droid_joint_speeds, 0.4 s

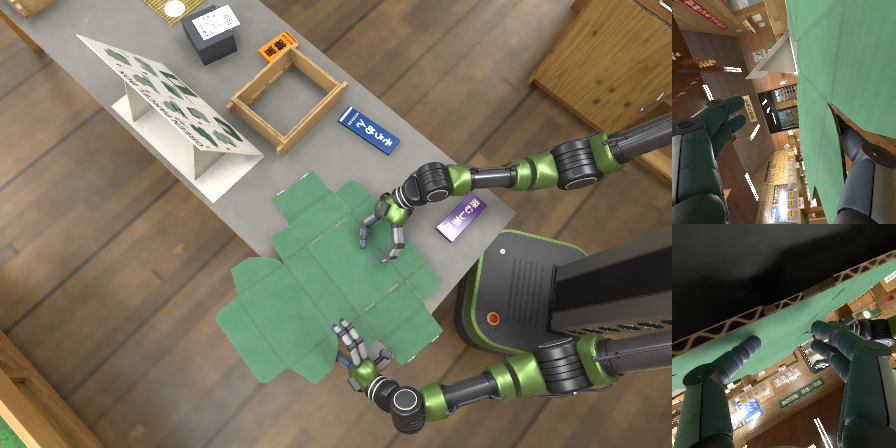R joints -21 28 65 10 -45 -106, 689 139 30, 15 84 -52, -82 40 41, 55, tips 0 -34 145, 12 38 146, -12 38 146. L joints 30 27 60 48 -59 -93, 740 369 64, 78 -63 0, 21 27 -94, 88, tips 0 55 145, 12 -51 147, -12 -51 147. Torso joints 567. Base. Camera 773 434 1167, 2 -29 -96, -97 -24 5

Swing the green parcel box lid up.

[0.00, 0.00, -0.01, 0.00, 0.00, 0.00, 0.49, 0.000, -0.012, 0.000, 0.000, 0.000, 0.000, 0.000, 0.000, 0.000, 0.00, 0.00, -0.01, 0.00, 0.00, 0.00, 0.34, 0.000, -0.003, 0.002, 0.000, 0.000, 0.000, 0.000, 0.000, 0.000, -0.001, 0.000, 0.000, 0.000]
